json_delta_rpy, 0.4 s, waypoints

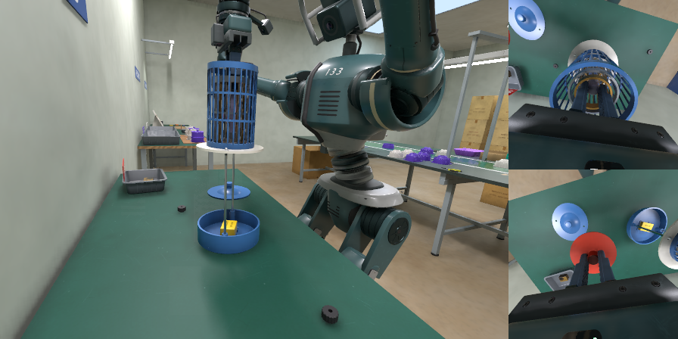R 352 -161 305, 0 0 -100, 0 100 0, 18. L 399 73 373, 0 1 -100, 1 100 1, 19. Base. Camera 552 623 320, -35 -91 -24, -94 35 4

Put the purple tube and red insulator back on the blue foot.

{"right": {"position": {"x": -0.4, "y": -0.1, "z": 0.3}, "grip": 0.00}, "left": {"position": {"x": 0.4, "y": 0.4, "z": -125.6}, "rotation": {"roll": 0.0, "pitch": -0.1, "yaw": 0.0}, "grip": 0.12}, "base": {"forward": -0.1, "left": -0.1, "turn_left": 0.0}}
